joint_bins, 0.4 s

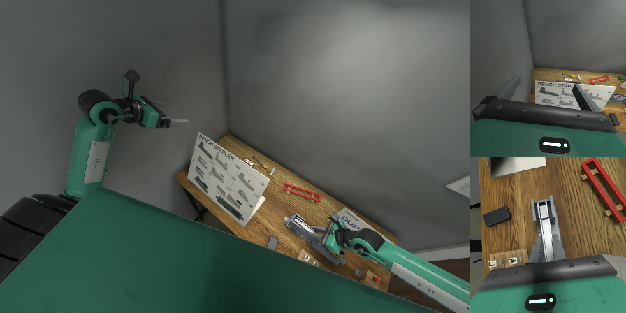R joints 28 64 -78 111 -120 28 -23, 392 -245 74, 20 51 -84, 93 -36 0, 20. L joints 1 42 25 137 -119 83 -4, 492 375 474, 77 -29 -57, -41 -91 -9, 110. Torso joints 893. Base. Camera 124 24 836, 57 20 -80, 32 -95 0

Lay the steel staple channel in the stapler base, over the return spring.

126 124 129 125 121 130 132 0 128 128 128 128 128 128 128 255 128 128 128 128
